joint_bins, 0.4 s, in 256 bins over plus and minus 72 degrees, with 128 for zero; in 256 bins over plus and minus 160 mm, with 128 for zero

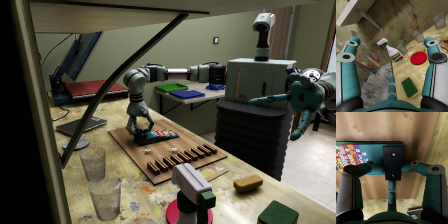R joints 91 57 -88 94 -125 113 -126, 504 -355 48, -2 3 -100, 58 -81 -4, 37, tips 0 -26 133, 26 15 132, -21 12 132. L joints 44 39 -11 139 66 -89 137, 541 197 287, 91 -40 -8, -41 -90 -16, 142, tips 0 82 147, 71 -41 147, -71 -41 147. Torso joints 354. Base. Camera 1116 298 445, -74 -59 -32, -62 78 -1

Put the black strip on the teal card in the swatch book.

126 128 128 128 128 126 129 39 128 128 128 128 128 128 128 128 128 128 128 128 128 128 128 128 255 128 128 128 128 128 128 128 128 128 128 128 128 128
